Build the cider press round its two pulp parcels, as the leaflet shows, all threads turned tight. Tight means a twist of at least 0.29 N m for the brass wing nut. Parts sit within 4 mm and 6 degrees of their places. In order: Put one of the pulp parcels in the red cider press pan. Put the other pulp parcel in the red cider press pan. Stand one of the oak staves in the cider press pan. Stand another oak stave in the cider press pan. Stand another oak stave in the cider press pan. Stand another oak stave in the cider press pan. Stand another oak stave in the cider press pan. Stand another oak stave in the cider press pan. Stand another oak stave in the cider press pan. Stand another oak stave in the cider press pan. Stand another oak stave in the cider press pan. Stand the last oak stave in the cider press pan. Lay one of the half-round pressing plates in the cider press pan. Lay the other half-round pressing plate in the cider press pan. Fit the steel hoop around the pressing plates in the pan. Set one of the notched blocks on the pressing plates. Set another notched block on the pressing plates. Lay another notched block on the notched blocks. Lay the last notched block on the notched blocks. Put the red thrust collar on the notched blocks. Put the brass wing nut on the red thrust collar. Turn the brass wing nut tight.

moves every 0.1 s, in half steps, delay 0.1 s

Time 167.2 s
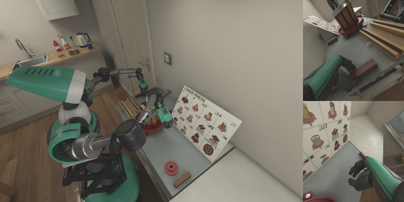C540 R504667397489599506559512420007t515535624i524557626m506556626r490540566l479539559e469606331 L454701527492600495450500587019t515470624i523436625m506437625r490457556l478458551e384631509

R491468612502496507500t500502500i499500500m501500500r500500501
R490476601t500504499i500498499m500498499r500500499
R493496571501498504500t500500501i500502500m500501500r500500501
R497522537m500501500
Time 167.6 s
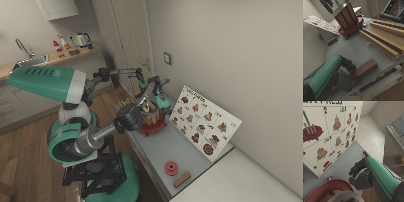C540 R502662419484599506560515421002t515538624i523555625m506555625r490540566l479539559e466604354 L454701527492600495450500587019t515470624i523436625m506437625r490457556l478458551e384631509

R501532511
R502520501
R501506498
hold
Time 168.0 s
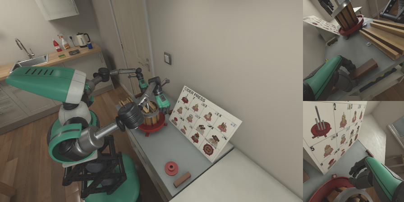C540 R502666422483598506560515421004t515537625i523557625m506556625r490540566l479539559e465607359 L454701527492600495450500587019t515470624i523436625m506437625r490457556l478458551e384631509

hold
R498498499
R496498501501500498500 L500500500
R491498503
R488500505
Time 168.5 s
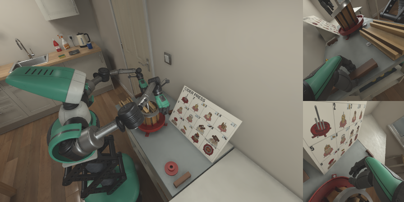C540 R501666422484598507560515421004t515537625i523557625m506556625r490540566l479539559e465606358 L454701527492600495450500587019t515470624i523436625m506437625r490457556l478458551e384631509

R488500505
R491500503
R491498503
R491498503
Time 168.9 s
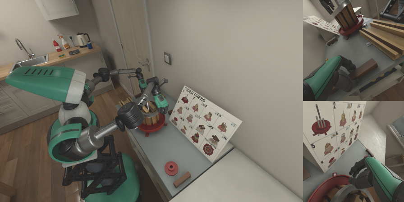C540 R499666423484599507560515421004t515537625i523557625m506556625r490540566l479539559e465606359 L454701527492600495450500587019t515470624i523436625m506437625r490457556l478458551e384631509

R491500503
hold
R498500501
hold
